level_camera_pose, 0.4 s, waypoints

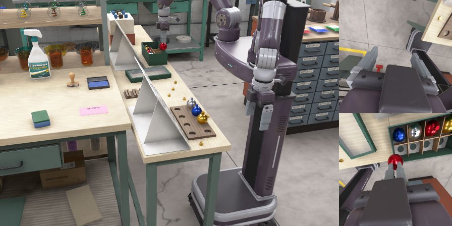R -22 680 2127, 0 100 0, -27 0 96, 11. L 320 614 1059, 0 100 0, -27 0 96, 94. Base. Camera 841, 1 49 87, 100 -2 0
R494670782500600500473500596011 L580654515500600500473500596094 B500500500

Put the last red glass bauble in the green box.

R493670788500600501473499596008
